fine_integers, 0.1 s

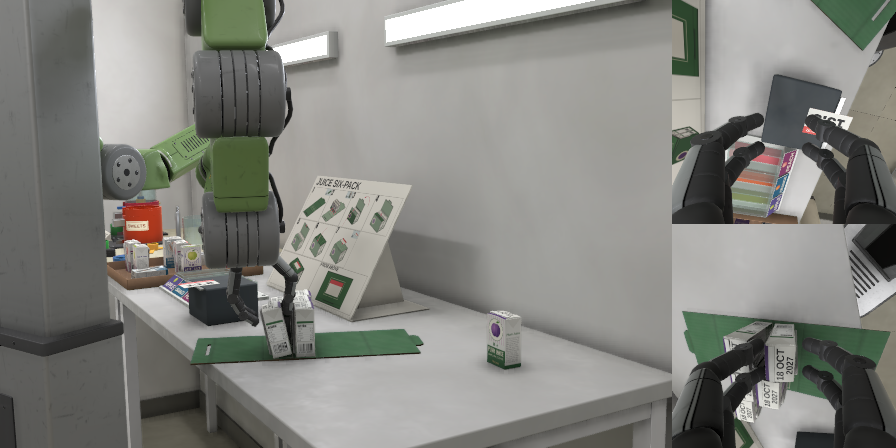R 304 -56 82, 21 -17 -96, -67 69 -26, 42, tips 19 -29 147, 18 28 147, -18 30 147, -18 -29 147. L 488 200 138, 0 0 -100, -97 25 0, 45, tips 18 31 147, 18 -31 147, -18 -31 147, -18 30 146. Base. Camera -651 -881 387, 81 58 -13, 58 -82 -2
30381,-5637,8221,-11346,27693,-3523,4157,1890,-2910,14704,1842,2847,14668,-1842,2964,14720,-1842,-2918,14658,48846,19994,13836,19189,-24816,10,4545,1845,3093,14672,1842,-3053,14696,-1842,-3058,14667,-1842,3027,14645,0,0,0

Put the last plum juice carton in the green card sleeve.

30521,-5714,8878,-11351,27693,-3528,4161,1890,-2840,14697,1842,2862,14663,-1842,3007,14713,-1842,-2881,14656,48843,20007,13837,19187,-24815,9,4526,1844,3125,14667,1842,-3028,14694,-1842,-3082,14662,-1842,3042,14722,15,15,-3
